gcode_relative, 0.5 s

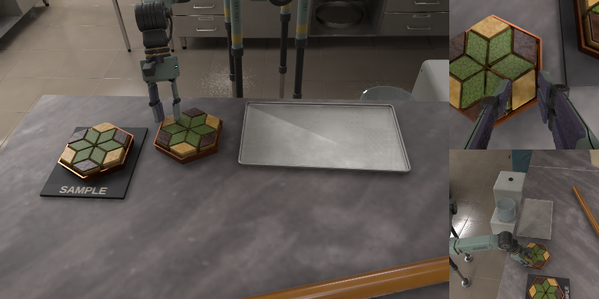R 737 -429 913, 47 -2 -88, -27 -95 -12, 37. Camera 1503 -343 1541, -69 5 -72, 15 99 -7

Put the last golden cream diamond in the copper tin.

G91 G1 X-0.2 Y0.0 Z12.2 A0.0 B0.0 C0.0 S80.2
